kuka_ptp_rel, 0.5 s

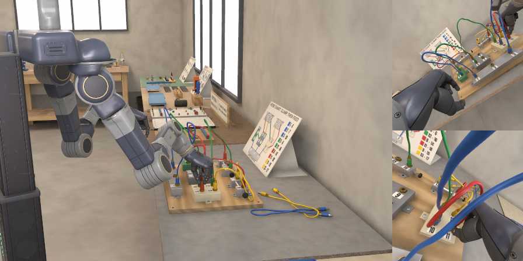R joints 14 32 -65 80 -8 -84 83, 522 -61 941, 5 7 -100, 86 -51 1, 0, tips 14 36 124, 17 55 126, 7 44 66, -10 41 59, -21 40 54. L joints 22 17 18 102 35 -95 -54, 458 329 1042, 13 -6 -99, -90 42 -14, 14, tips 15 -27 124, 15 -68 126, 7 -44 74, -10 -41 65, -21 -39 59. Torso joints 742. Base. Camera -307 -1340 1524, 52 82 -25, 85 -53 -1

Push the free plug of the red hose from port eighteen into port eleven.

R: PTP_REL {A1 -0.17, A2 1.32, A3 1.22, A4 2.79, A5 1.01, A6 -3.20, A7 -1.63}
R: SET_thumb({thumb_x -1.2, thumb_y -11.1, thumb_z 2.4})
R: SET_index({index_x -0.8, index_y 8.5, index_z 1.8})
R: SET_ring({ring_x 0.1, ring_y -0.2, ring_z 0.1})
R: SET_little({little_x -0.7, little_y -0.2, little_z -1.0})
L: PTP_REL {A1 0.13, A2 -0.24, A3 0.12, A4 0.48, A5 0.23, A6 -0.25, A7 -0.05}
L: GRIP(14.2)
